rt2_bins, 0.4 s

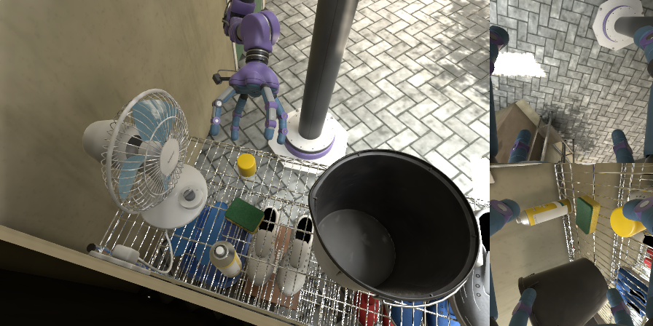R 632 -351 165, 86 -15 -49, -13 86 -49, 171, tips 0 -95 179, 95 0 179, 0 96 179, -96 0 179. L 328 364 441, 0 0 -100, 0 -100 0, 195, tips 0 110 179, 110 0 179, 0 -110 179, -110 0 179. Camera 1050 -326 759, -49 -6 -87, 2 100 -8

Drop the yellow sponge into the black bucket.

0 201 117 121 118 156 112 31 128 128 128 128 128 128 128 128 128 128 128 128 128 128 128 128 128 128 0 128 128 128 128 128 128 128 128 128 128 128 128
